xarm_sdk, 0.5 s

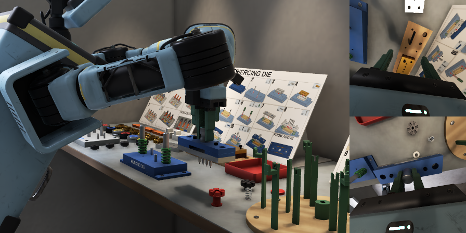R 436 -237 143, 1 0 -100, 8 -100 0, 24. L 623 95 121, 1 0 -100, 98 20 1, 75. Base. Camera -185 -1345 384, 43 89 -15, 90 -44 0
right.set_servo_cartesian([436.1, -236.9, 142.6, 179.9, -0.4, 4.5])
right.set_gripper_position(185)
left.set_servo_cartesian([623.3, 95.0, 121.2, 179.5, 0.3, 101.4])
left.set_gripper_position(579)
base.move(0.0, 0.0, 0.0)

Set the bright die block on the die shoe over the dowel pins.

right.set_servo_cartesian([435.3, -236.3, 149.3, 179.8, -0.5, 4.5])
right.set_gripper_position(3)
left.set_servo_cartesian([587.3, 216.1, 101.1, 180.1, 0.0, 111.2])
base.move(-0.2, 0.0, 0.0)
